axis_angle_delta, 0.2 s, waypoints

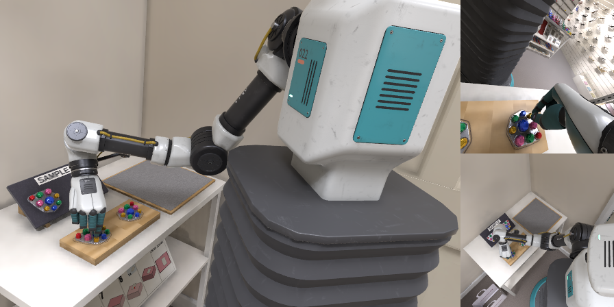R 405 -254 56, 0 1 -100, -27 96 0, 0, tips 15 43 124, 17 53 125, 6 45 63, -10 42 56, -22 41 51. Base. Camera 316 467 591, -27 -88 -38, -96 23 15

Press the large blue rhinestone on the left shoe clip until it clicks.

position: 0.0 0.1 -0.7; thumb: 0.1 1.2 -0.4; index: 0.2 -1.1 -0.4; middle: 0.0 0.0 0.0; ring: -0.1 0.0 -0.1; little: 0.0 0.1 0.0
base: 0.0 0.0 0.0
